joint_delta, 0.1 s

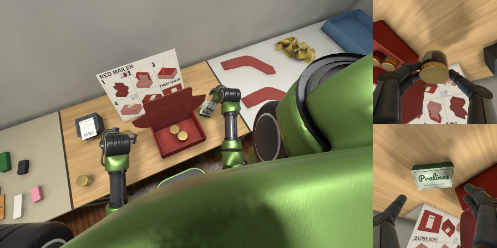R joints 24 -12 113 8 -57 -159, 462 -323 89, 23 29 -93, -78 63 0, 114, tips 0 -66 145, 12 65 147, -12 65 147. L joints -21 -20 131 -34 -79 -101, 419 143 163, 32 -22 -92, 60 80 2, 48, tips 0 33 145, 12 -33 147, -12 -32 146. Torso joints 703. Base. Camera 85 -24 885, 35 -15 -92, -39 -92 0

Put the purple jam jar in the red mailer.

R500500498499503501501t500500500i500500500m500500500 L339495505432400622486t500484496i500514497m500513498 B500500500
